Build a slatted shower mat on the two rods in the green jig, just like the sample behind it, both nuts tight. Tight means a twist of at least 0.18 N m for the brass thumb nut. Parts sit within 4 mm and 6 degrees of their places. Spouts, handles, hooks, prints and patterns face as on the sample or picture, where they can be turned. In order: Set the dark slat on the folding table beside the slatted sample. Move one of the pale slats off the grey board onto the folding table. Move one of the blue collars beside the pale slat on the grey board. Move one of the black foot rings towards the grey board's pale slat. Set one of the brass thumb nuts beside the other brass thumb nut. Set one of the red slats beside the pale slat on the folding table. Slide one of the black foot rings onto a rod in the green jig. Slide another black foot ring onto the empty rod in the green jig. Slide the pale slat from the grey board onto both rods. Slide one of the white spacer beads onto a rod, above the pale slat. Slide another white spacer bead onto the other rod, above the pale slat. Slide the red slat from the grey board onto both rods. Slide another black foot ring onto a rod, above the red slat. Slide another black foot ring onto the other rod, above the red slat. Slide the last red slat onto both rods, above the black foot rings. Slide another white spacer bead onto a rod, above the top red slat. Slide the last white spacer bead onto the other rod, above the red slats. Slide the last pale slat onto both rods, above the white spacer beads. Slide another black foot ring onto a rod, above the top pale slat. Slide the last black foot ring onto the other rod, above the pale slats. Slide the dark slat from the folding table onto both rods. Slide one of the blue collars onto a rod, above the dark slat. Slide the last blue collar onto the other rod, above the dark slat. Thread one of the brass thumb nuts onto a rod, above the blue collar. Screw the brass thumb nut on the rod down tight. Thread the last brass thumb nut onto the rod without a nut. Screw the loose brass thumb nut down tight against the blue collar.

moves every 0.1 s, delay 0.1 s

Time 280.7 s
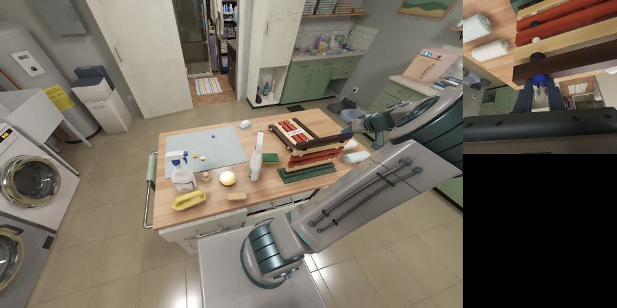C547 R633614389500580560400501500021e578534294 E486548

hold
hold
hold
R499499498
R498496490
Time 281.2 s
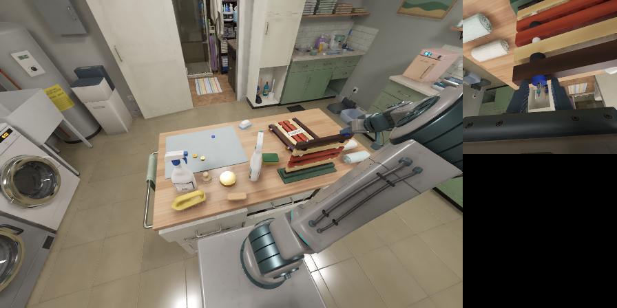C547 R633614389500580560400501500034e578534294 E486548

R494492483
R479487490499500500500
R463485503498500500500
R453485515497500500500
R452486519497500500500
